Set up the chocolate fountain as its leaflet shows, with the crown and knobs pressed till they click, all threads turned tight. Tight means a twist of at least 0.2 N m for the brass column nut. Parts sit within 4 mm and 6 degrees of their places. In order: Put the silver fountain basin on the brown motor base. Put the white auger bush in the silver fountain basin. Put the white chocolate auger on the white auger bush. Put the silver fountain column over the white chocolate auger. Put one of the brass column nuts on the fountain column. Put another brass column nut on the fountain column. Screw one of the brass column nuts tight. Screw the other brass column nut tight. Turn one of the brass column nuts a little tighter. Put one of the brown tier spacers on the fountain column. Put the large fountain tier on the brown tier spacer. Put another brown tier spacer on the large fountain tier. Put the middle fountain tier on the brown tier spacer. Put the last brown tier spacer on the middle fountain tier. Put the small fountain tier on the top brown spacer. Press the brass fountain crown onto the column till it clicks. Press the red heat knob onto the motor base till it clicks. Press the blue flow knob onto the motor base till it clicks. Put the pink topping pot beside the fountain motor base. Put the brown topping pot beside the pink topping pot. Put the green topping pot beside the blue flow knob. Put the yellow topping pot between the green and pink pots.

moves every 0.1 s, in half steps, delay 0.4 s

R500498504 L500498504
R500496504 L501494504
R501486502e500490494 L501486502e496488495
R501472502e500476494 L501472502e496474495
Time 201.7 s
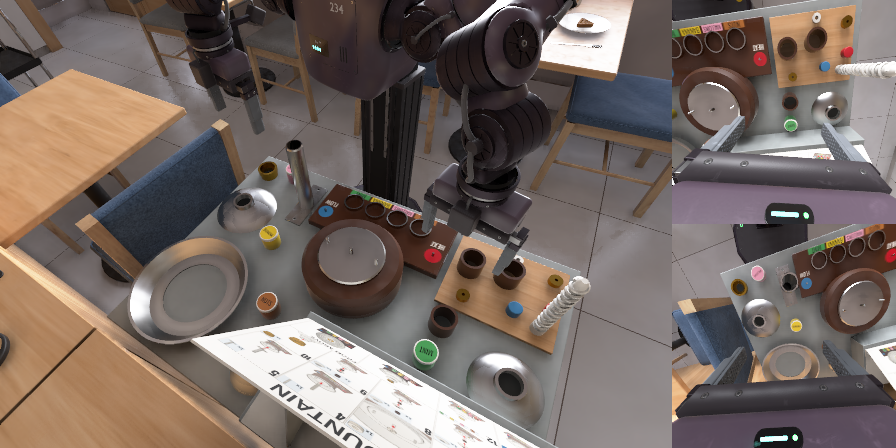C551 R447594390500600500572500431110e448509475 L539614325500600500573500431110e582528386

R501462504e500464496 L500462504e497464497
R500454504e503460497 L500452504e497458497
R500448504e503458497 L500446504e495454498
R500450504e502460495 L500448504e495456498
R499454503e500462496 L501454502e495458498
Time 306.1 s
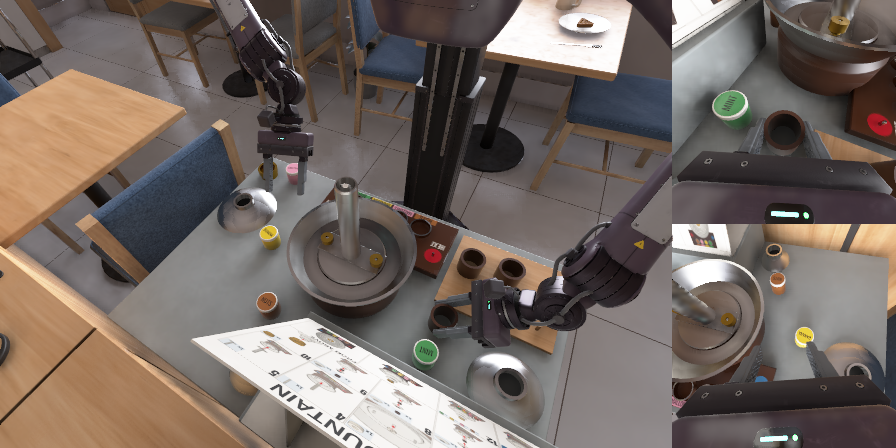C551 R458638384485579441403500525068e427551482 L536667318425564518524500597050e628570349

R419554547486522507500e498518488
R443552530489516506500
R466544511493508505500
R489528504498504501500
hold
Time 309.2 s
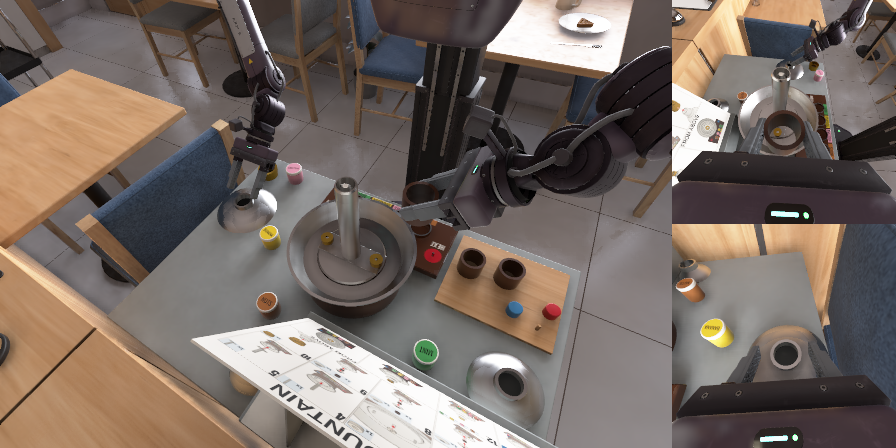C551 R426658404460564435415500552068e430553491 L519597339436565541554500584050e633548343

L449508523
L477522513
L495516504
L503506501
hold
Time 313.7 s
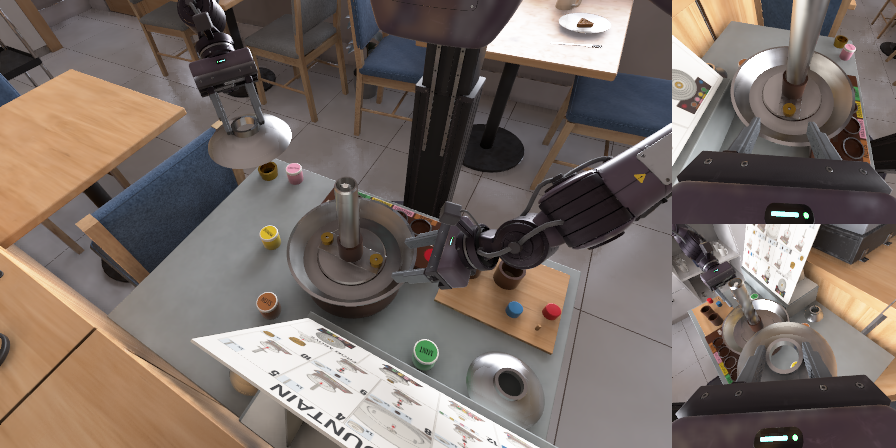C551 R456592381537564433412500452051e432537501 L525634332430567526536501593067e638556348

R600496425498480501500 L602552533499466496500
R595502429 L596562541499470498500
R572508446 L590564541499474498500
R545512466499500498500 L583562540499478498500
R518508485 L559550532499484498500
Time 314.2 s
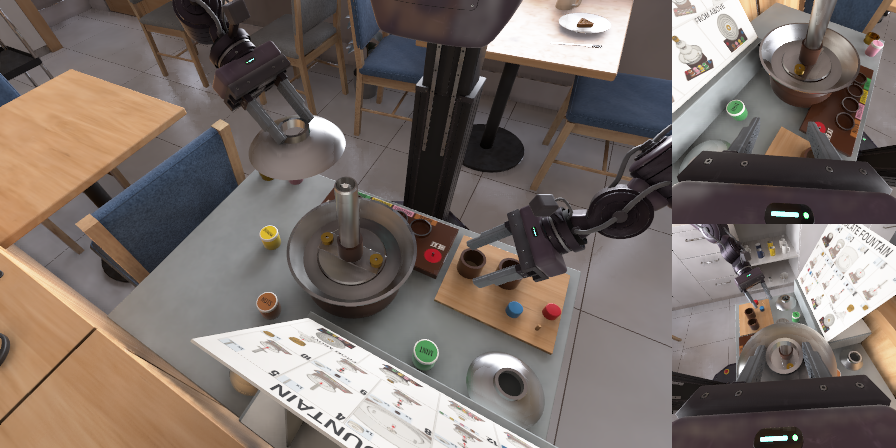C551 R481584362559564451436500423051e424541471 L553637330428569505507500600067e654543361

L533536520499490498500
L512520510
L502506506
L501500502500500500500
hold
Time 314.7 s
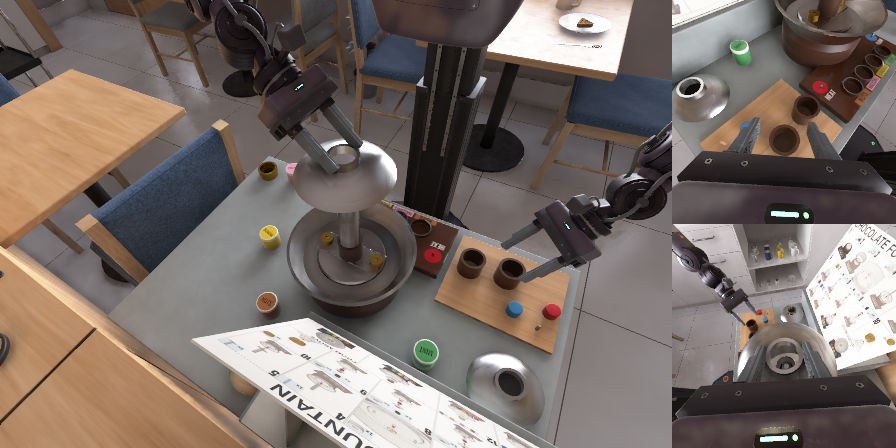C551 R498586348561564453439500421051e426544451 L577654340430571488483500599067e658538366

hold
hold
L497498503
R498498505
hold
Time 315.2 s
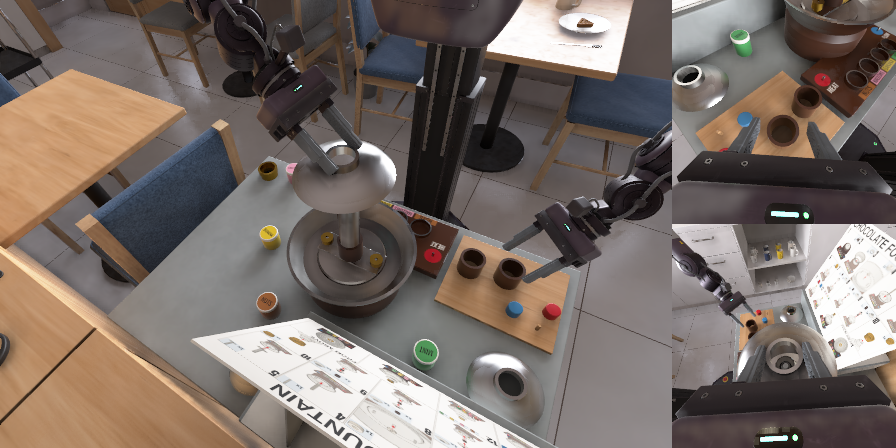C551 R497586348561564453439500421051e426544451 L578656341431571487482500598067e658539366

hold
R499498503
hold
R501508504 L496508501
R501524504 L493526498501498502500
R501534504 L491538499
R501536502 L492542501
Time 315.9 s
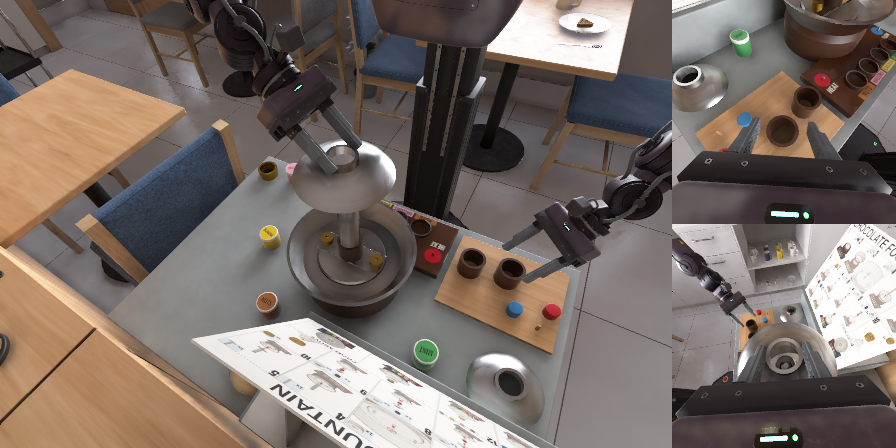C551 R497586348561564453439500421051e426544451 L577656341431571487482500598067e658539366

R501538502 L494532500500500500472
R500542504 L496516501
R498556505
R498572505
R499586503
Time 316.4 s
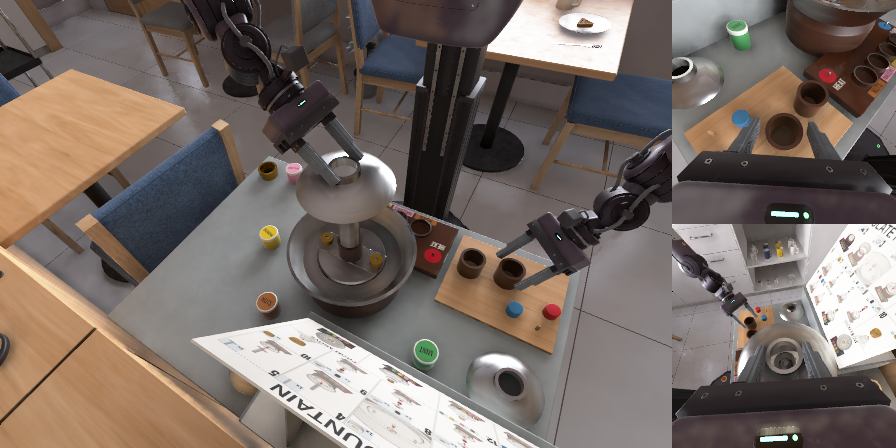C551 R498593348561564453439500421051e426547451 L576664340430570487482500598067e655546364

R499588503 L499500503
R501588502
R499584503
R500572504
R500554504
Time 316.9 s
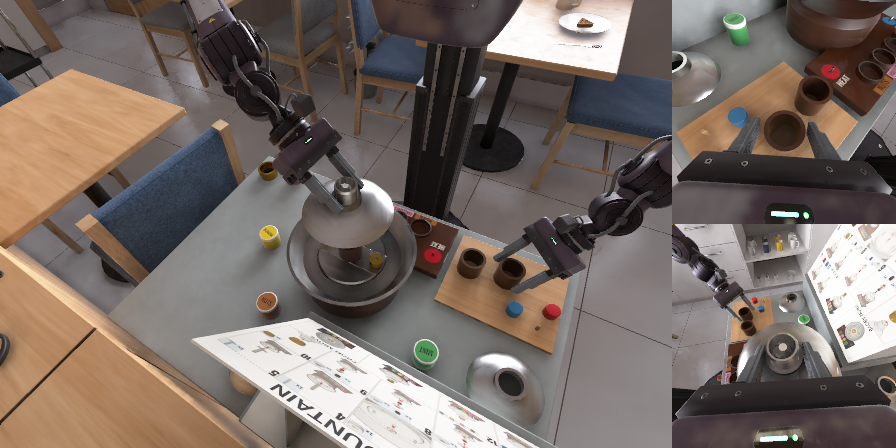C551 R498614348561564453439500421051e428556450 L575666340430570487482500598067e655548363

R500540504
R499530503
R500520504
hold
hold
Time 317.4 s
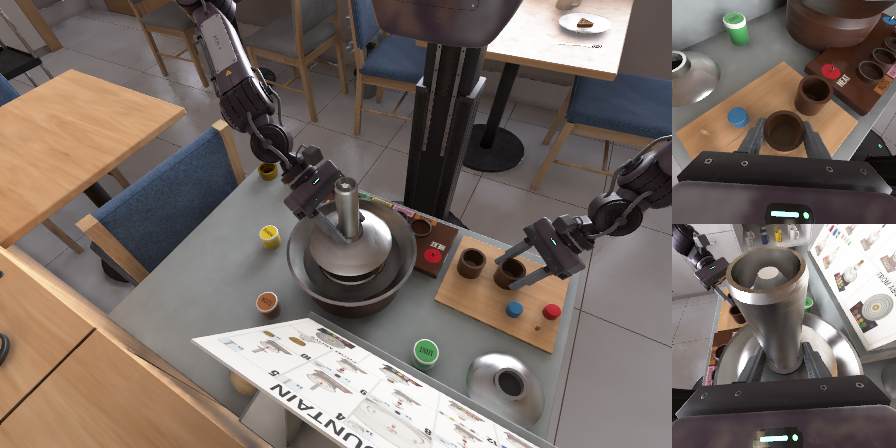C551 R498633349561564453439500421051e431563449 L575666340430570487482500598050e655548363

R499500503500500500512 L499470503
R499498503 L496438501
L491408499499504498500
L483388500500508500500
L471378498500510500500e520430537
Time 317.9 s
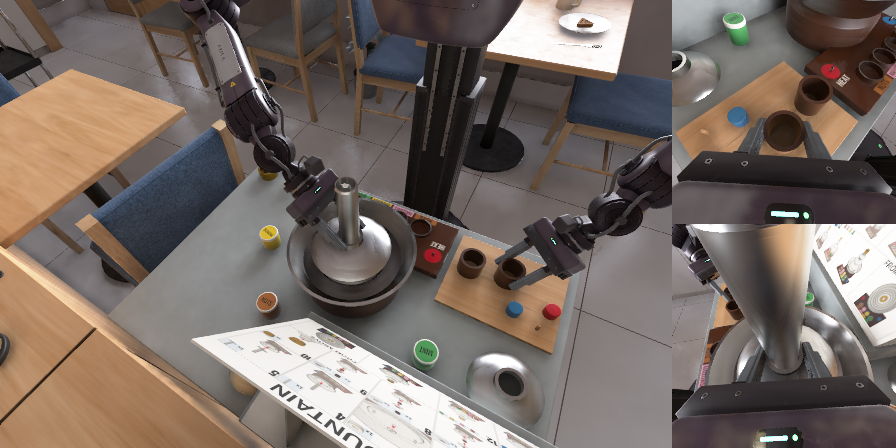C551 R498637348561563453439500421051e432565448 L575665340430570487482500598050e655546364

R496496506 L460380496500512500500
R478486515500502500500 L448386492501512502500
R456474520500508500505 L436392489501514502500
R436460511500518500500 L424398485500514500500
R425448494500526500500e482468537 L418406486500514500500
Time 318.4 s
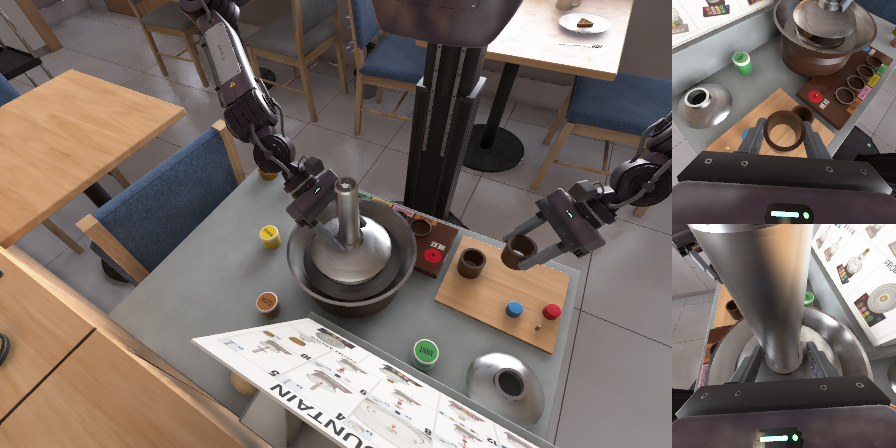C551 R498637349561564453439500421063e432564448 L571638339430571491487500599050e661528372

R422448467500534500500 L410414486498514501500
R421460442500540500500 L405420486500516500500
R420488416501550502500 L400424490500516500500
R422516399501558502500 L395430498500514500500
R428536392498562501500 L392440512500514500500
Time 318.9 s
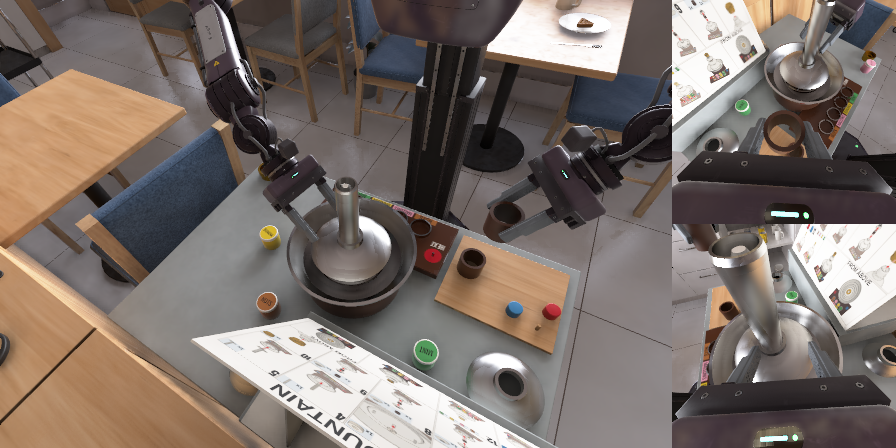C551 R485629350555564446430500429068e428559457 L554612336429571499499500600050e661528372

R433548395498564501500 L390450526500512500500
R440560401500564500500 L391466540498512501500e396542427
R445572407501562502500 L395478551498512501500e396530438
R455584423501554502500 L410488550500508500500e406522454
R463588435499546503500 L426494542501506502500
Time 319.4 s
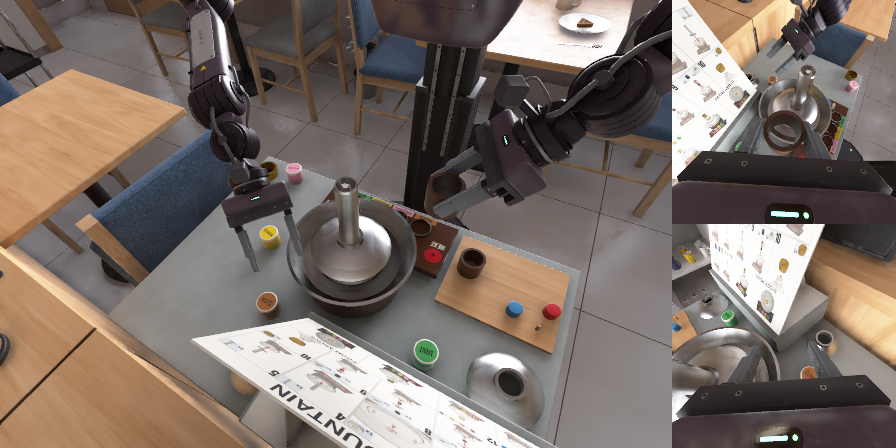C551 R461630324519564425403500476068e433565445 L522591336430571510514500599050e640548348

R475582456499536503500 L442500534
R488570474501524502500 L457508529500502500500
R497542491500512500500 L475506520500502500500
hold
L500498504
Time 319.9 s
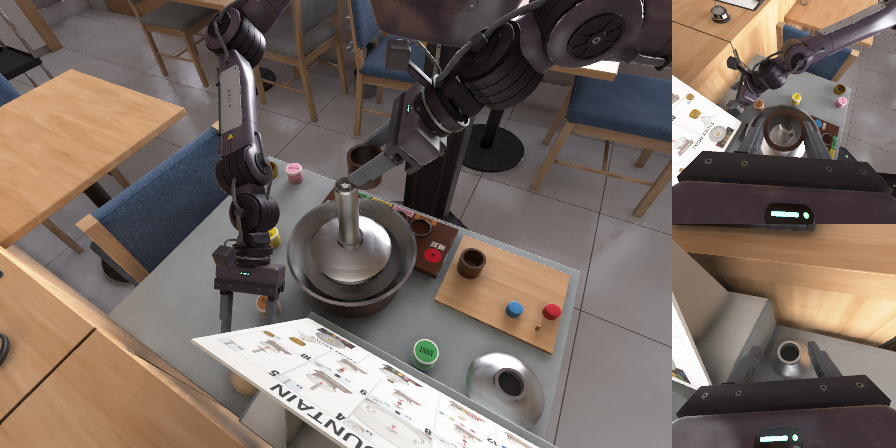C551 R447648303483564425402500522068e449575426 L499587347431571515522500598050e620553338

R501498504
hold
hold
hold
hold
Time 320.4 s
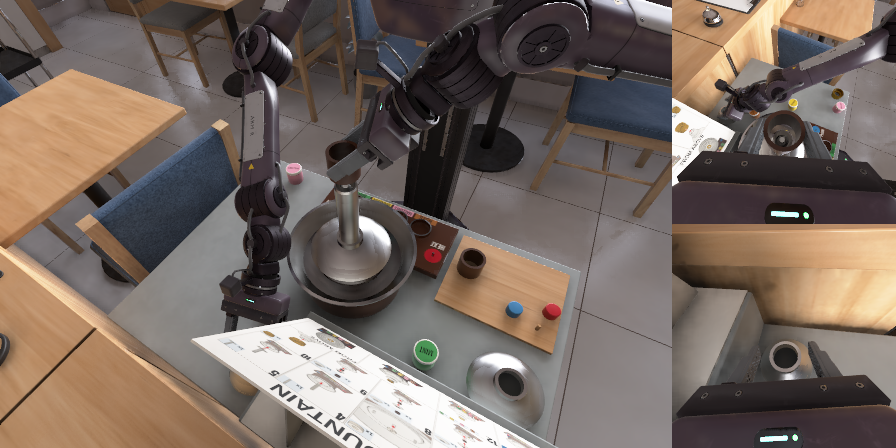C551 R445658299474564428406500533068e459579419 L493589350431570517523500597050e613555336

R503496503
hold
hold
hold
L501516502
L500534504
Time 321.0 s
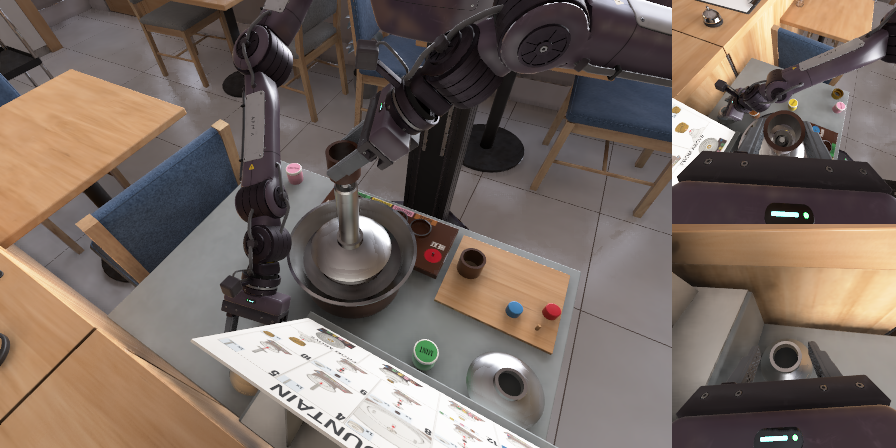C551 R446658299474564428406500533068e460579418 L493589350431570517523500597050e613555336

L500540504
L501538502
L503544501
L501550502
L499566503
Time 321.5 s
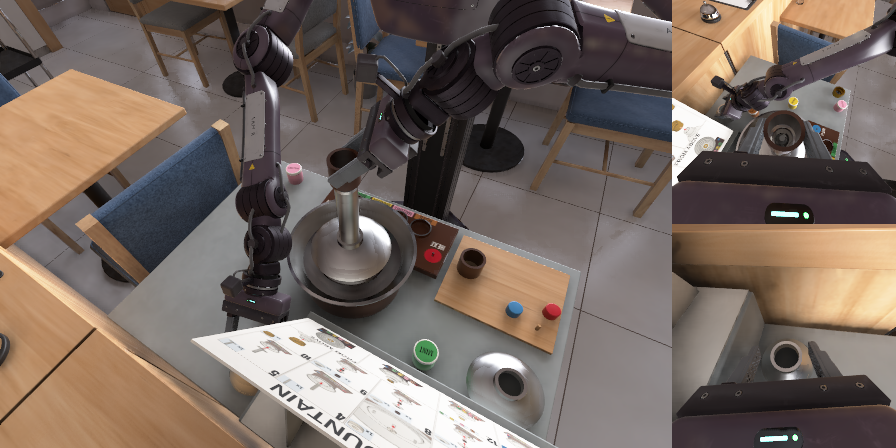C551 R446658299474564428406500533068e460579418 L493595350431570517523500597050e614558337

L501582502
L501588502
L501584502
L501568502
L501548502
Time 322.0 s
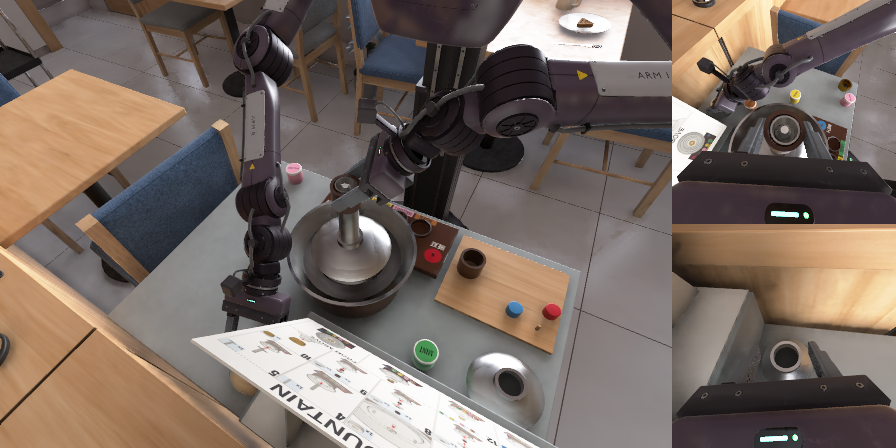C551 R446658299474564428406500533068e460579418 L493609351431571517523500597050e615562339

L501536502
L501526502
L501514502
hold
hold
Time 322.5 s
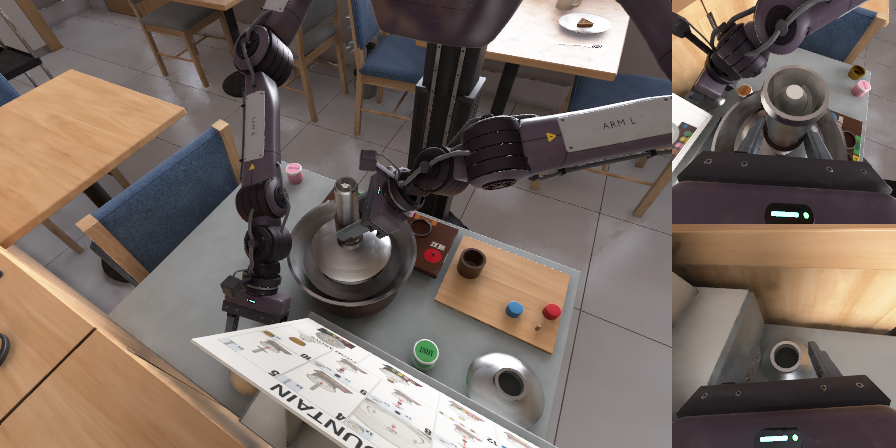C551 R446658299474564428406500533068e460579418 L493628350431570517523500597050e616569343

L501500502499500498513
L501498502
hold
hold
hold
L505498502
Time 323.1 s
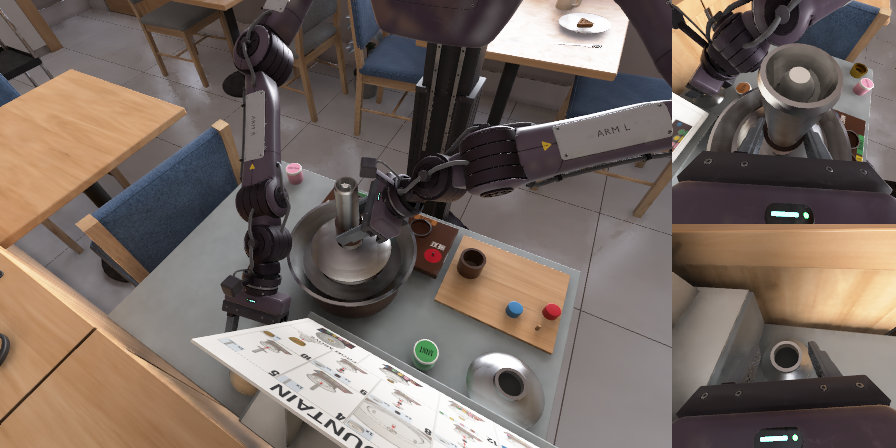C551 R446658299474564428406500533068e460579418 L493631350431570517523500597050e615571343

L523496498
L548494491500500500504
L574492481498496501500
L593488470498488501500
L604488457500476500500
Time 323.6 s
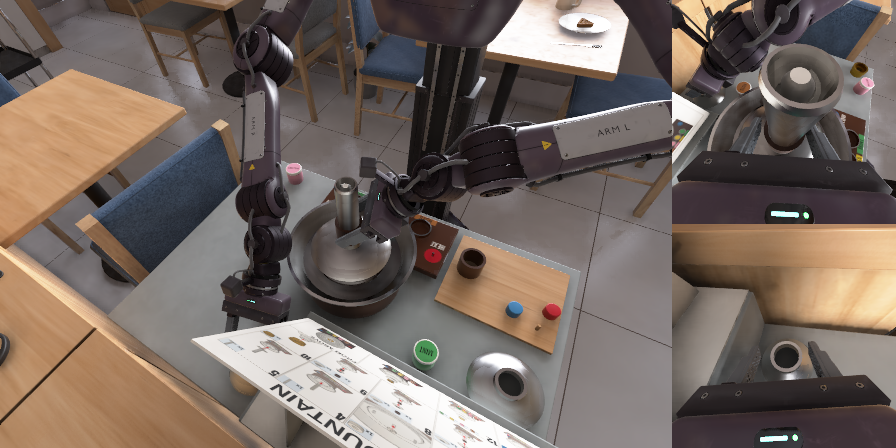C551 R446658299475564428406500533068e460579418 L494631350431571517523500597063e617570344

L605488444500466500500
L598492430500458500500
L592498419500454500500
L587508412500450500500
L585520407500448500500
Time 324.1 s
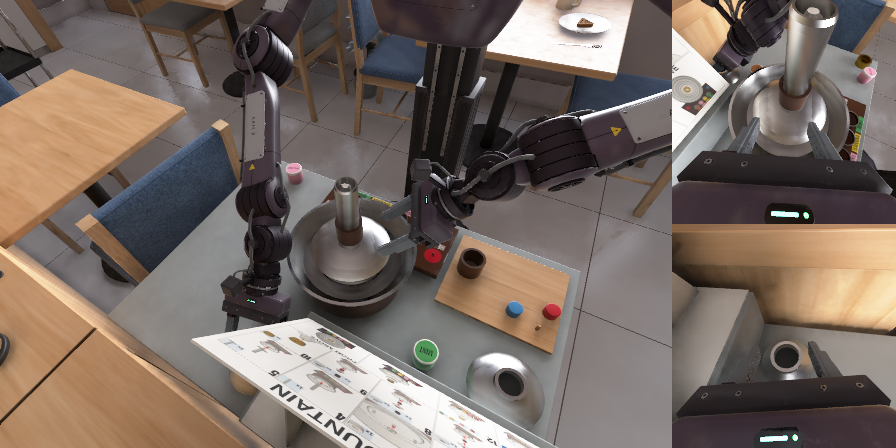C551 R446658299474564428406499533068e460579418 L517628341430571507510500600067e640558351

L581534408500448500500
L580546411499450498500
L575554415497452499500
L568562417498456501500
L560572425500464500500
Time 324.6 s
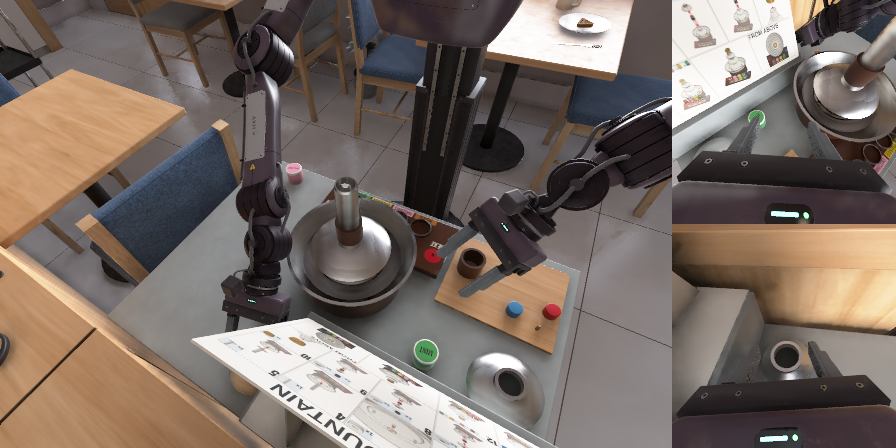C551 R446658299474564428406500533068e460579418 L539630319433571478469500595067e651548358

L548578433499472498500e470548483
L526570454499484498500
L506554475
L500530494
L498508501
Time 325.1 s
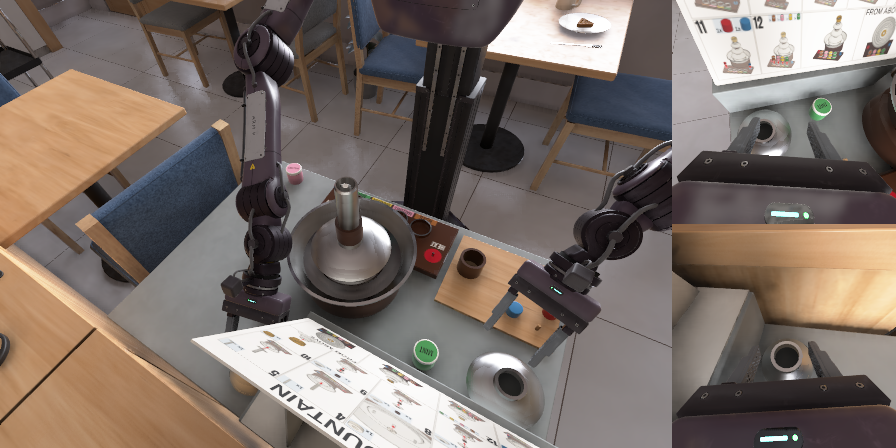C551 R446658299474564428406499533068e460579418 L559646294448571453433500574067e650553359

hold
hold
L496510500498500501500
L490524497499500503500
L491528499
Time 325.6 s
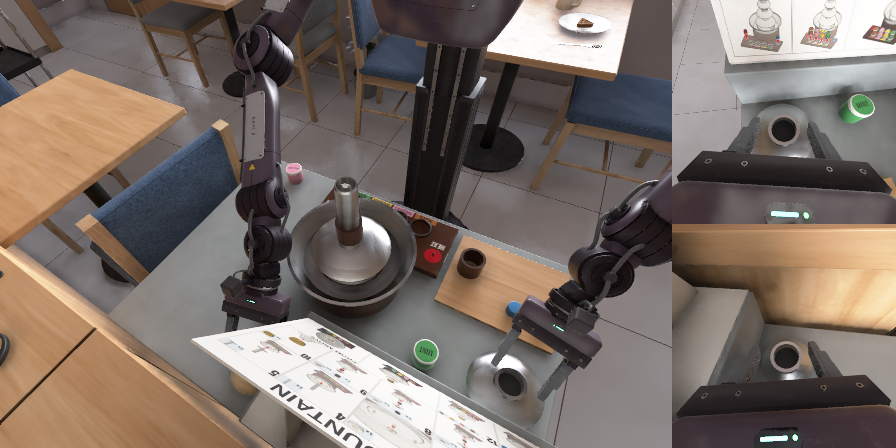C551 R446658299474564428406500533068e460579418 L562659287452571449428500569067e645561356

L495522498500500500471
L497514499
L498506501
hold
hold
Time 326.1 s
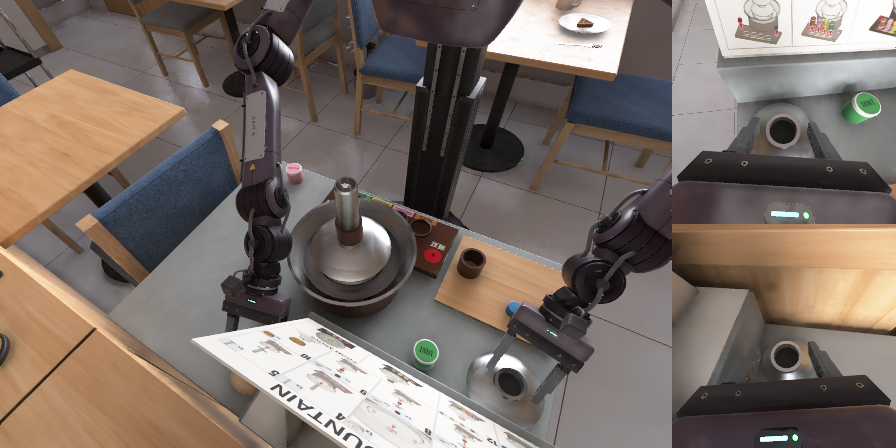C551 R446658299474564428406500533068e460579418 L561664286451570449428500569067e642565356

hold
hold
hold
L498472505
L495444510
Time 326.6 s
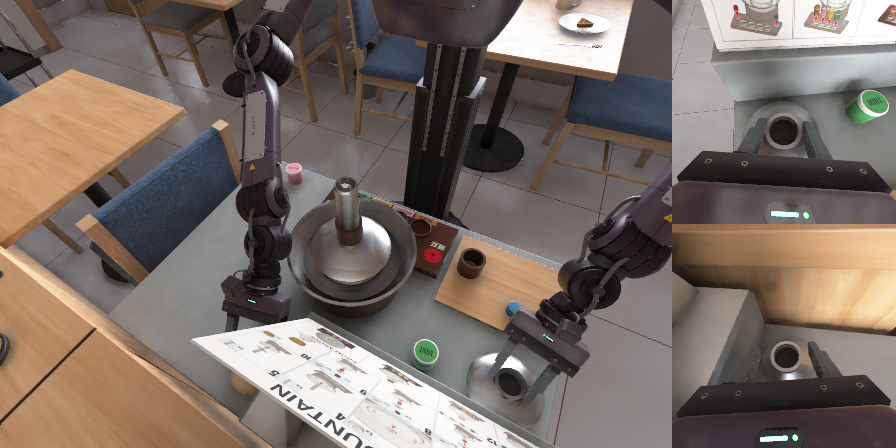C551 R446658299474564428406499533068e460579418 L560665286451570449428500569051e641566356

L489418521
L483404536
L479394546
L473394553500504500500
L466396557500510500500
L459396558498516501500
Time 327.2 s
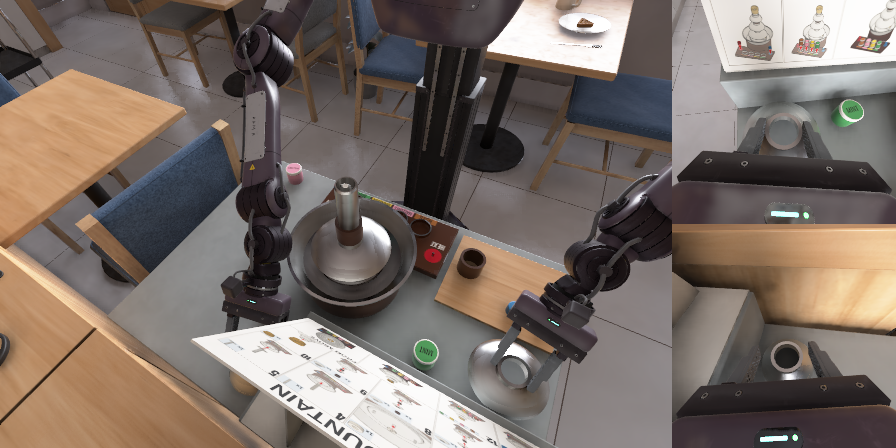C551 R446658299474564428406499533068e460579418 L559653289451571449428500569051e645560356

L452402560501522502500
L443406564501526502500
L434412565500530500500
L429416562500532500500
L425420562500532500500
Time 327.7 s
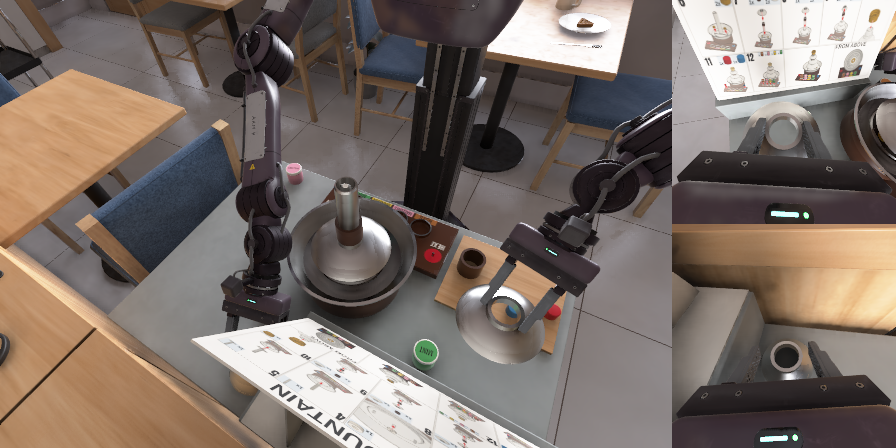C551 R446658299474564428406500533068e460579418 L551625304447570453434500575051e653545360

L421422563500534500500
L417426565500534500500
L417428563500532500500e436532443
L416432561500532500500e424524438
L416438561500530500500
